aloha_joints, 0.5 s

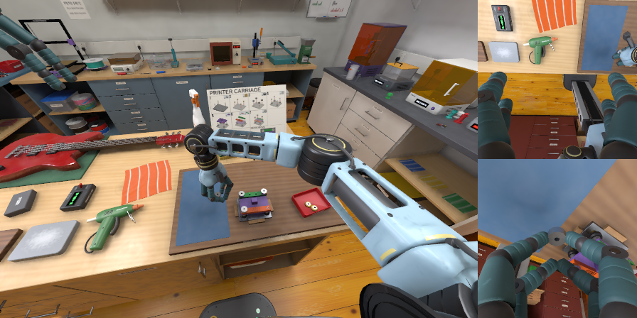R joints 82 6 -90 73 -88 100 -56, 438 -2 966, -24 -15 -96, 55 -83 0, 15, tips 19 -16 130, 19 15 131, -19 7 128, -19 -6 128. L joints 154 30 -139 59 -42 111 -75, 476 305 1351, 0 0 -100, 0 -100 0, 112, tips 19 66 131, 19 -66 131, -19 -66 131, -19 66 131. Torso joints 746. Base. Head -10 45. Camera 135 -12 1448, 69 -12 -71, -17 -98 0
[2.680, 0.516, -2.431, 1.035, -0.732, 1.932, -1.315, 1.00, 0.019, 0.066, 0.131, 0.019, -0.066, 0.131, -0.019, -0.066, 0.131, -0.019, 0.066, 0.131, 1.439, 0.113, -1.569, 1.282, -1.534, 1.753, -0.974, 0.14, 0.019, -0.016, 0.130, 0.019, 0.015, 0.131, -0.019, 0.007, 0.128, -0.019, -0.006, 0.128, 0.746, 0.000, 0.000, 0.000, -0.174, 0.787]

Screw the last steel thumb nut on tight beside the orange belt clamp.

[2.680, 0.517, -2.431, 1.037, -0.732, 1.931, -1.314, 1.00, 0.019, 0.066, 0.131, 0.019, -0.066, 0.131, -0.019, -0.066, 0.131, -0.019, 0.066, 0.131, 1.627, 0.523, -1.714, 1.942, -1.707, 1.708, -2.064, 0.00, 0.019, -0.009, 0.128, 0.019, 0.002, 0.126, -0.019, 0.003, 0.126, -0.019, -0.003, 0.126, 0.746, 0.000, 0.000, 0.000, -0.174, 0.787]
